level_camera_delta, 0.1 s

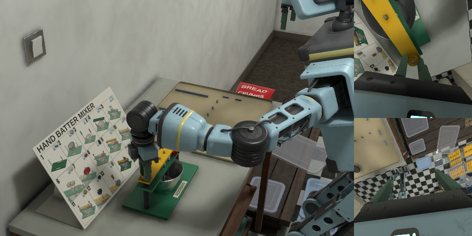R 478 721 1909, 0 100 0, 52 0 86, 110. L -92 912 1125, 1 100 1, 42 0 -91, 26. Base. Camera 1067, 0 53 85, 100 -1 0

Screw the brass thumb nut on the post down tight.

R500500500 L500499500500541500497 B500500500
